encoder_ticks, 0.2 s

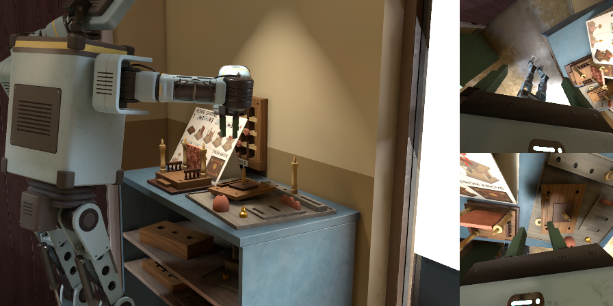R joints 92 54 -81 102 87 -94 46, 456 -300 221, 0 0 -100, 2 -100 0, 43. L joints 127 62 -85 118 116 -108 88, 335 293 421, 0 0 -100, 46 -89 0, 110. Torso joints 511. Base. Camera -1262 -1600 610, 78 59 -21, 60 -80 0
3094,2667,1126,3213,3033,978,2573,43,3488,2754,1078,3393,3368,815,3054,110,511,0,0,2048

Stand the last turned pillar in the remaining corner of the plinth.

3085,2711,1136,3155,3030,981,2489,43,3484,2754,1076,3391,3365,816,3052,110,511,0,0,2048
